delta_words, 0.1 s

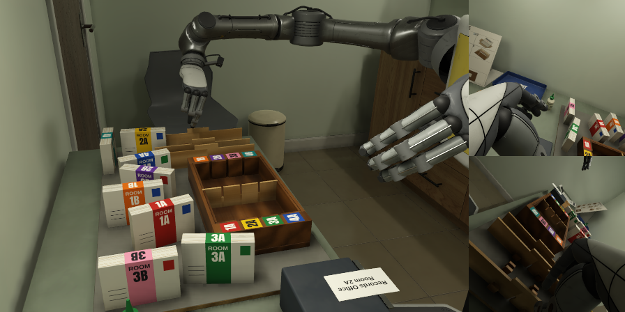R -116 394 1087, -22 97 -12, 25 -6 -97, 9, tips 16 32 134, 17 69 135, 7 47 80, -11 44 71. L 204 194 481, -46 67 58, 72 -10 68, 104, tips 9 10 133, 25 -112 135, 6 -113 135, -11 -113 131. Base. Camera 484, 0 42 91, 100 0 0

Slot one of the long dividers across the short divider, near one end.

R down 5 close 1t500502500i500498500m500500500r500500499 L right 0 tipaway 0t500500500i500500500m500500500 B500500500
